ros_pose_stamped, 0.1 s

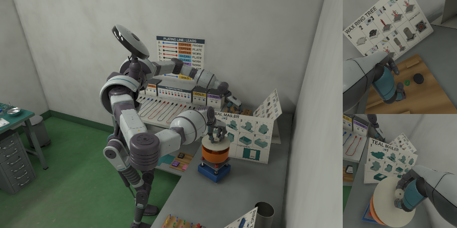R 570 -177 265, 0 0 -100, 77 64 0, 29, tips 21 33 153, 34 82 154, 9 82 154. L 773 494 52, 0 0 -100, -97 26 0, 15, tips 24 -33 133, 26 -83 135, 9 -54 93. Base. Camera 460 -1360 1127, -11 86 -51, 99 11 -3
right_pose: {position: {x: 0.5698, y: -0.1767, z: 0.2652}, orientation: {x: 0.422, y: 0.907, z: -0.001, w: 0.002}}
right_gripper: {position: 0.0292}
right_thumb: {thumb_x: 0.0213, thumb_y: 0.0325, thumb_z: 0.1530}
right_index: {index_x: 0.0342, index_y: 0.0824, index_z: 0.1543}
right_middle: {middle_x: 0.0093, middle_y: 0.0819, middle_z: 0.1542}
left_pose: {position: {x: 0.7731, y: 0.4936, z: 0.0520}, orientation: {x: -0.608, y: 0.794, z: -0.001, w: 0.001}}
left_gripper: {position: 0.0154}
left_thumb: {thumb_x: 0.0242, thumb_y: -0.0329, thumb_z: 0.1335}
left_index: {index_x: 0.0260, index_y: -0.0833, index_z: 0.1352}
left_middle: {middle_x: 0.0086, middle_y: -0.0541, middle_z: 0.0927}
base: {forward: 0.0000, left: 0.0000, turn_left: 0.000}

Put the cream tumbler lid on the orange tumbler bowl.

right_pose: {position: {x: 0.5694, y: -0.1770, z: 0.2514}, orientation: {x: 0.422, y: 0.907, z: -0.002, w: 0.002}}
right_gripper: {position: 0.0148}
right_thumb: {thumb_x: 0.0239, thumb_y: 0.0554, thumb_z: 0.1469}
right_index: {index_x: 0.0325, index_y: 0.0707, index_z: 0.1512}
right_middle: {middle_x: 0.0082, middle_y: 0.0717, middle_z: 0.1507}
left_pose: {position: {x: 0.7729, y: 0.4937, z: 0.0515}, orientation: {x: -0.608, y: 0.794, z: -0.001, w: 0.001}}
left_gripper: {position: 0.0155}
left_thumb: {thumb_x: 0.0243, thumb_y: -0.0328, thumb_z: 0.1335}
left_index: {index_x: 0.0260, index_y: -0.0835, index_z: 0.1353}
left_middle: {middle_x: 0.0086, middle_y: -0.0541, middle_z: 0.0928}
